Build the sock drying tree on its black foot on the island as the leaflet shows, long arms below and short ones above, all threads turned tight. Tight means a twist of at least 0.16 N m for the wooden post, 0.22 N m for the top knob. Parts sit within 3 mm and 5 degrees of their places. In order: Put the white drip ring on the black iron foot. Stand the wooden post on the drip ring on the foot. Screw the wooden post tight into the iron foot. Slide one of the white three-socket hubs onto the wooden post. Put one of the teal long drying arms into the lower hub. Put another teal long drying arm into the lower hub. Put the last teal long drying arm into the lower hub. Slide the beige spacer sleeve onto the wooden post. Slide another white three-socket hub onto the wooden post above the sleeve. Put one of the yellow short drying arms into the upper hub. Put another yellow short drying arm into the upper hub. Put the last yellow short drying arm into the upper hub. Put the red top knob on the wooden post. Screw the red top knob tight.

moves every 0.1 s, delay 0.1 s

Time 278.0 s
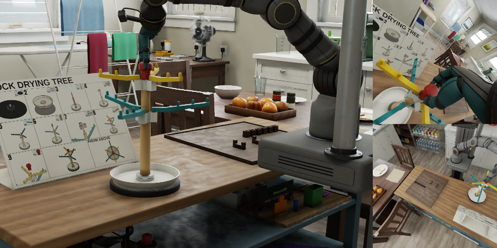C513 R477540614500600500486500599028t512518605i518558605m503558606e560504606

R501499500500500500500
hold
hold
Rt503509498i499493498m500496498
R500500500500499500500t501503500i500498500m500498500
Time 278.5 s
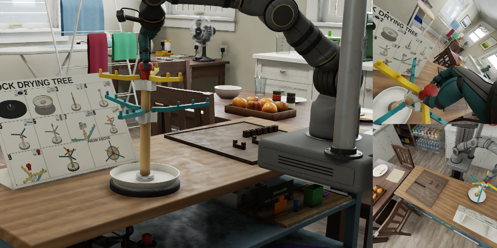C513 R477540614500600500487500599028t513518605i518558605m503558606e559504606

Rt500499500i500501500m500501500
R501499500500498500500t500499500i500501500m500501500
R501500500500492500500t500498500i500501500m500502500
R501499500500482500500t500497500i500502500m500502500
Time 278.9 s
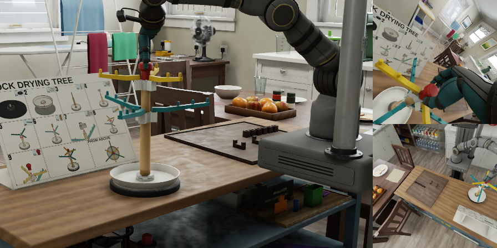C513 R477540614500600500486500599031t513517605i518560606m503560606e559504606

R500499501500467500500t500494500i500506500m500506500
R500499501500453500500t500493500i500510499m500510499
R501499501500445500500t500495500i500507500m500507500
R502499501499442500500t500498500i500503500m500503500
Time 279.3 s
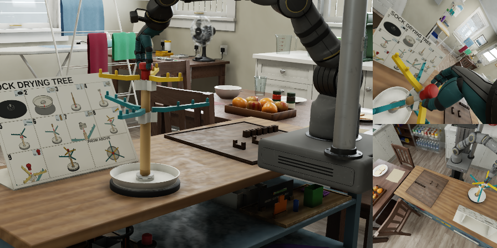C513 R477540614500600500450500587042t513511605i518566606m503566606e569495609

R502499501499442500500
R501499501499442501500
R501499501499442501500
R500499502499442501500
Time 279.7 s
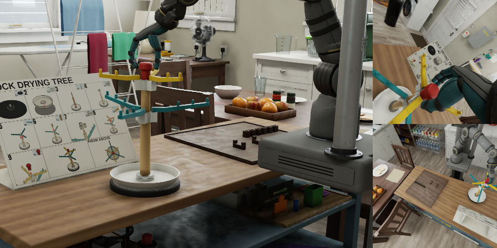C513 R477541613501600500404501529048t512509605i518569606m503570606e580487619

R500498503499442501500
R500498503499441501500
R500498502499441501500
R500499502498443500500
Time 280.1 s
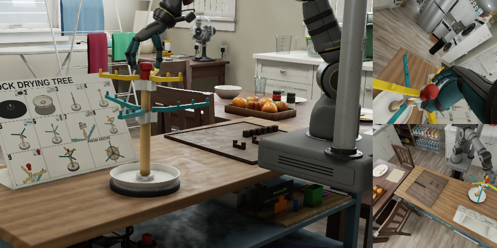C513 R478540613501600501410501456048t512509605i518569606m503570606e578488627

R500499502498454500500
R501499502498467500500
R501499502499482500500
hold
